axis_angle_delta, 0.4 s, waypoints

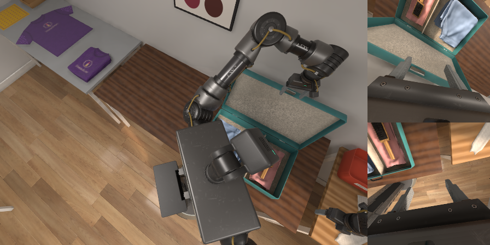R 545 -293 362, 1 0 -100, 66 -75 1, 81. L 562 279 537, 1 1 -100, -87 49 0, 83. Base. Camera -48 -41 1261, 7 39 -92, 97 -24 -3

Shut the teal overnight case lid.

right position: 0.0 0.0 0.0; rotation: -0.21 0.96 0.17 0.1
left position: 5.2 5.0 -1.6; rotation: 0.06 -0.05 -1.00 19.0
base: 0.0 0.0 0.0
